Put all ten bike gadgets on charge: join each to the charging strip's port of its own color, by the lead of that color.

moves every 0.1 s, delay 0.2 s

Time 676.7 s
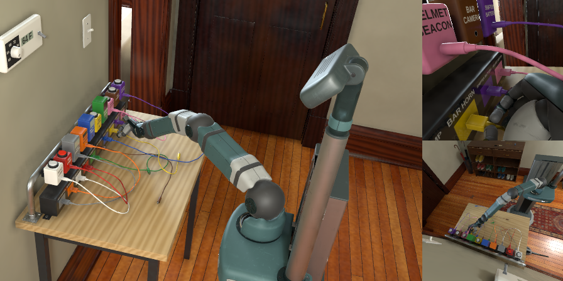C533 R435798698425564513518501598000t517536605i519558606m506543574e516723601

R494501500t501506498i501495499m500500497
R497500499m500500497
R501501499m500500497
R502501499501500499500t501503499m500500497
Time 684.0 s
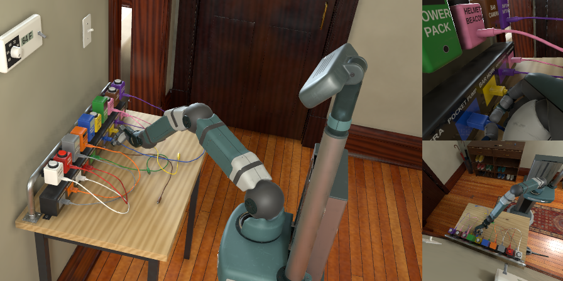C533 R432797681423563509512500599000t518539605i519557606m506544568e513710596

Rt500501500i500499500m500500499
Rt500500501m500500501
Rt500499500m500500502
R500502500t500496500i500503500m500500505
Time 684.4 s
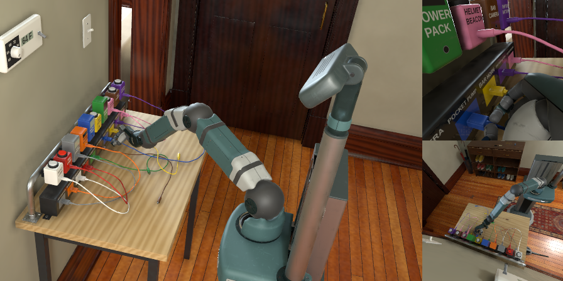C533 R432797681423563509512500599000t518539605i519557607m506544565e513710596

Rt500491501i499507500
Rt500491501i499508501
Rm500500503
Rm500500506
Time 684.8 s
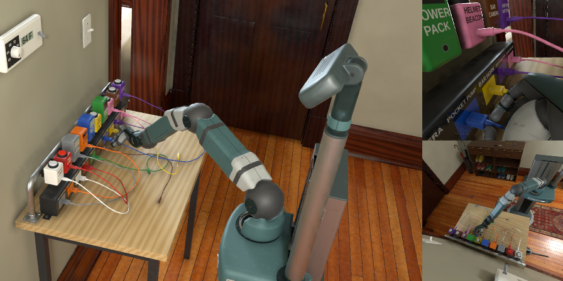C533 R432798681423563509512500599005t518532606i518562607m506544570e513710596

R502499500i500501500m499500506
R507495499500501500500m499500505
R515489498500502500500
R525482496500503500500m500501500
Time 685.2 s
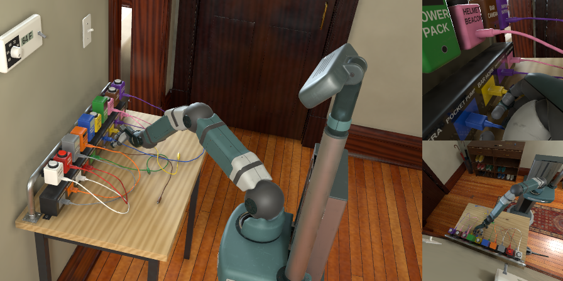C533 R433797681423563509512500599011t518528607i518566608m506543575e513710596

R534477494500504500500m500500499
R542477491500504500500m500500498
R543478483501503499500
R541478473502501496500
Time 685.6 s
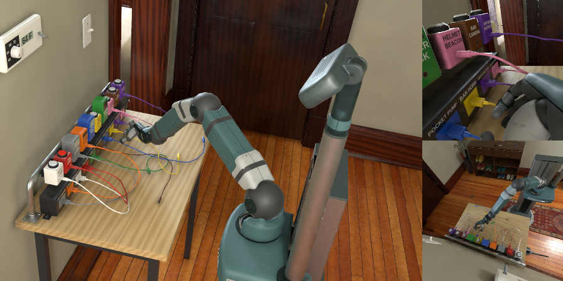C533 R444789679423563513516500599012t518528607i518566608m506543576e518699594

R528480460504495492500
R512484448506489489500
R498487440508485487500
R491488436509482486500
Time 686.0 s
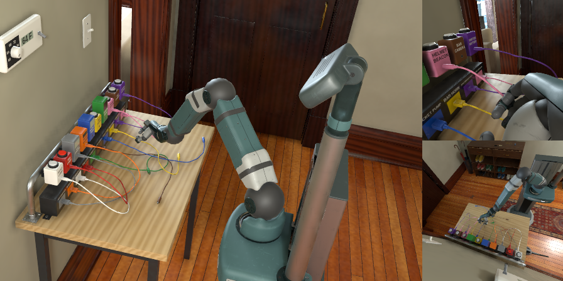C533 R459780667428568514514494599012t518528607i518566608m506543575e526683588

R489489434509481485500
R488489434510480485500
R487490434511479486500
R486490433511478486500
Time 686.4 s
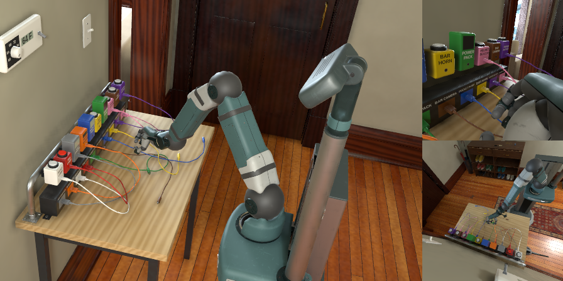C533 R459775642439579508487481597012t518528607i518566608m506543575e529671575

R485491432512476486500
R485492432513475486500
R485494433514474486500
R484496435515473487500
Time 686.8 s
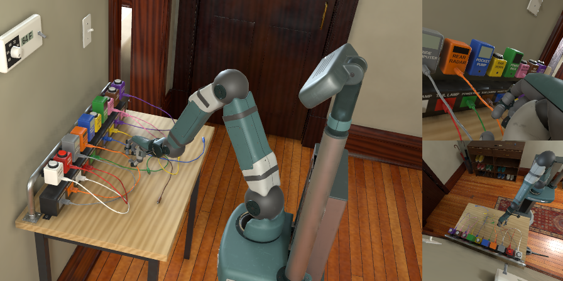C533 R456772619451587506458471586012t518528607i518566608m506543575e531662562

R484497436516473488500
R484498438516473489500
R485498440517473489500
R487498442517473490500
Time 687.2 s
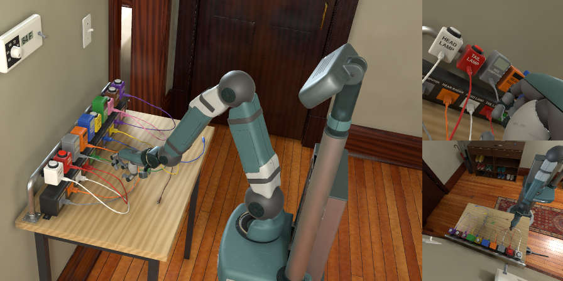C533 R452769591466593512423465553012t518528607i518566608m506543575e534657550

R489498442517473491500
R491497443518472492500
R493496443518472493500
R495496444518472494500
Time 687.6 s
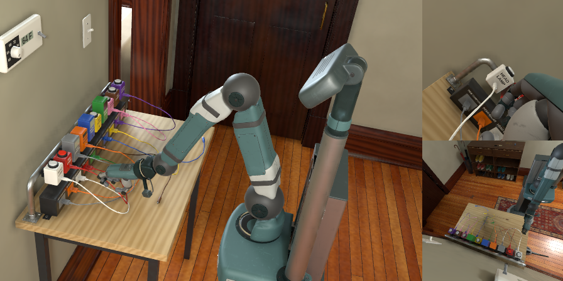C533 R449768569471593524406468512012t518528607i518566608m506543575e537655542

R497496444518472495500
R498495444519472496500
R499494445519472497500
R500494445519472498500
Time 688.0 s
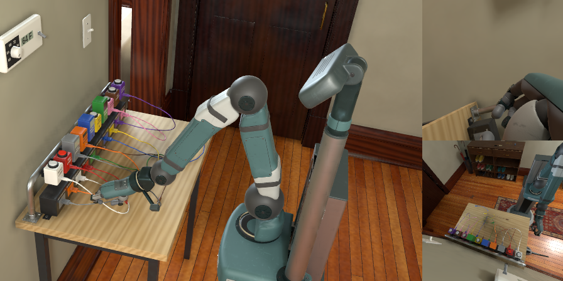C533 R448765548466587537408478468012t518528607i518566608m506543575e541653536

R501495449517474498500
R501496454515477499500
R501496463512482500500
R501498474508487500500
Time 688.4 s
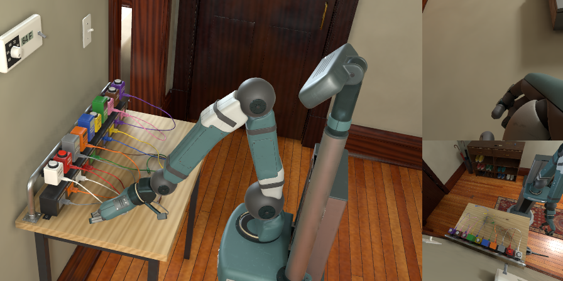C533 R449762529453577544426493433012t518528607i518566608m506543575e545652531

R501500485504493500500
R500501493502497500500
hold
R500501498
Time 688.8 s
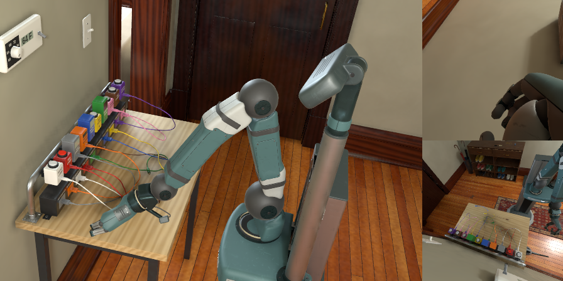C533 R449761520446572543437500422012t518528607i518566608m506543575e546652530

hold
hold
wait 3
B499500499
B498500494
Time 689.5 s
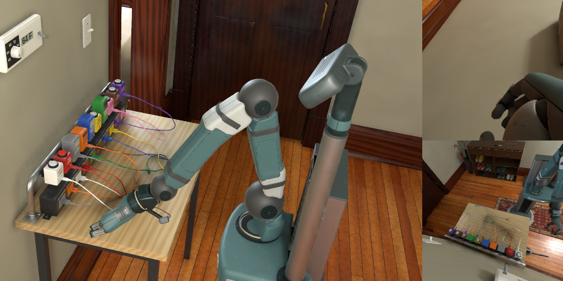C533 R449761519446572543438500422012t518528607i518566608m506543575e546652529

B495500486
B492500477
B489500469
R501501500 B487500462
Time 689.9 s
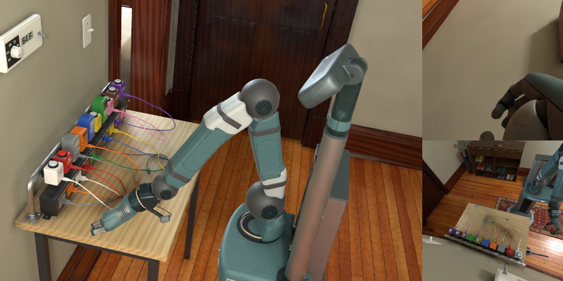C533 R450761522447572545436500423012t518528607i518566608m506543575e547652530

B484501455
R500501501 B482501449
B479501443
B477501438
